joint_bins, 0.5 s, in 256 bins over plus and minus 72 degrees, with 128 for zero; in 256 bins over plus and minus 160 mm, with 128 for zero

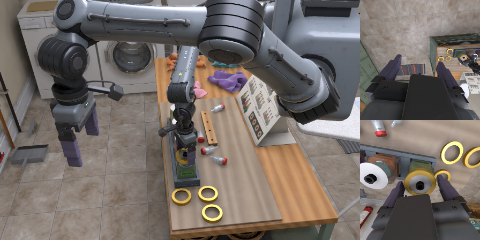R joints 84 16 -127 98 -53 -11 -44, 389 -90 144, 0 0 -100, -58 82 0, 88. L joints -34 147 27 78 -78 48 114, 527 419 606, 0 0 -100, 0 -100 0, 94. Torso joints 715. Base. Camera 207 991 1121, 15 -79 -59, -99 -16 -3

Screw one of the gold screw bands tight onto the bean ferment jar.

128 128 128 128 128 128 128 138 128 128 128 128 128 128 128 255 128 128 128 128
